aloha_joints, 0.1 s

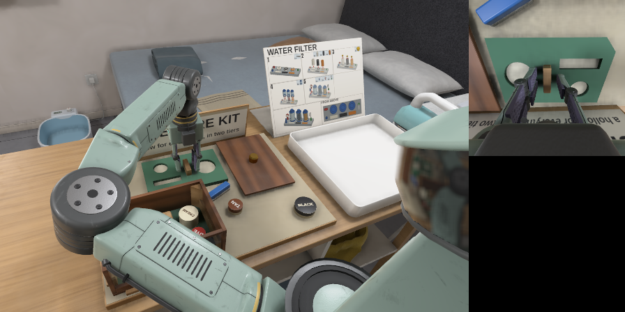R joints -39 108 88 93 72 92 -39, 750 -82 897, 0 0 -100, 26 97 0, 36. Torso joints 591. Base. Camera 201 199 1458, 59 -48 -65, -59 -81 6
[-0.685, 1.889, 1.530, 1.616, 1.248, 1.598, -0.678, 0.30, 0.591, 0.000, 0.000, 0.000]

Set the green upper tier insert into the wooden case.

[-0.686, 1.884, 1.534, 1.620, 1.253, 1.592, -0.679, 0.30, 0.591, 0.000, 0.000, 0.000]
